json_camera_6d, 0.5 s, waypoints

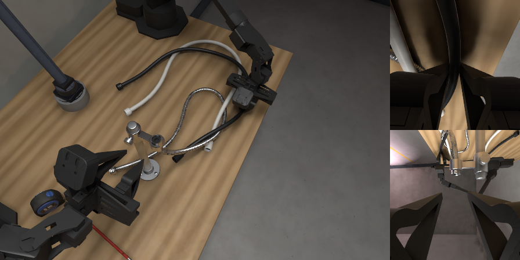R -117 52 515, 46 -52 73, -87 -42 25, 38. L 157 -67 910, -13 63 76, 86 45 -23, 11. Camera 781, 1 -49 -87
{"right": {"position": [-0.117, 0.052, 0.515], "rotation": [-0.172, 0.748, 0.641, -0.873, -0.417, 0.252], "gripper": 0.038}, "left": {"position": [0.157, -0.067, 0.910], "rotation": [0.490, -0.630, 0.603, 0.862, 0.452, -0.229], "gripper": 0.011}}

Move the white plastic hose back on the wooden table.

{"right": {"position": [-0.117, 0.052, 0.515], "rotation": [-0.173, 0.748, 0.641, -0.873, -0.417, 0.252], "gripper": 0.038}, "left": {"position": [0.177, -0.069, 0.918], "rotation": [0.453, -0.646, 0.614, 0.884, 0.417, -0.213], "gripper": 0.001}}
